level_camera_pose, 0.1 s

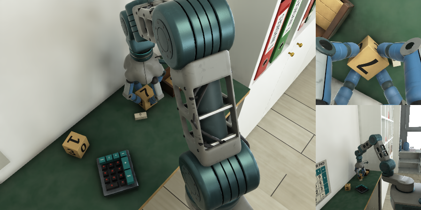R -57 714 566, 0 100 0, -75 0 -66, 44, tips 0 -32 158, 32 0 158, 0 31 158, -31 0 158. Camera 765, -2 81 59, 100 3 0
R486679391500600500425500434044t500500500i500500500m500500500r500500500

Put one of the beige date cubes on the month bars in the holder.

R486675391500600500423500436028t500510496i485500493m500484493r515500493
